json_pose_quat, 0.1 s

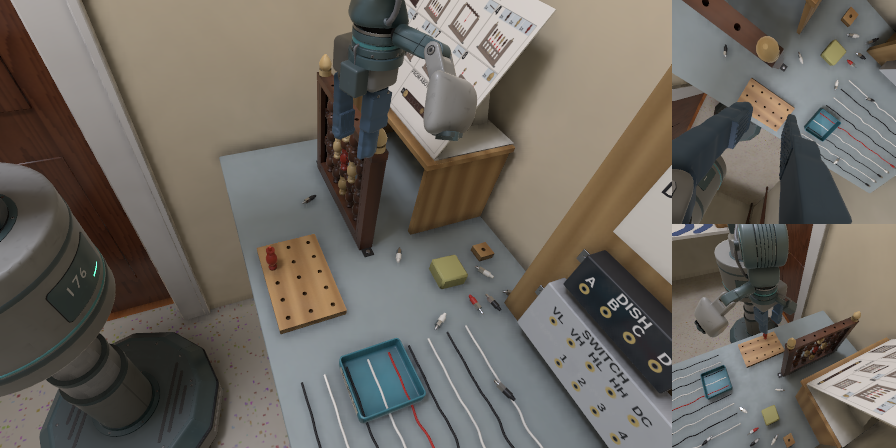R 673 47 343, -1 -1 -100, 58 -81 0, 40. Camera 591 -421 690, 6 67 -74, 100 -6 4
{"arm": {"position": [0.673, 0.047, 0.343], "rotation": [0.004, 0.952, 0.306, -0.007], "gripper": 0.040}}

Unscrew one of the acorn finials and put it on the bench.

{"arm": {"position": [0.707, 0.091, 0.344], "rotation": [0.000, 0.977, 0.213, -0.004]}}
